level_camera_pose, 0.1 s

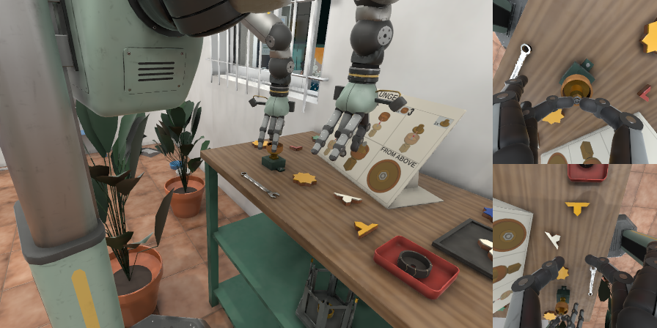R 245 217 591, 1 100 0, -76 0 -65, 32, tips 0 -25 145, 23 103 129, 0 24 146, -23 100 131. L 107 301 870, 0 100 0, 40 0 92, 7, tips 0 16 129, 23 -78 144, 0 -9 131, -23 -79 145. Base. Camera 401, 1 41 91, 100 -4 0
R561554398501600500424500435032t500500500i500500500m500500500r500500500 L527575467500600500540500592007t500500500i500500500m500500500r500500500 B500500500

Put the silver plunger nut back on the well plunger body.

Rm500499500r500503497 L526575467500600500577500563000t500494497m500509495
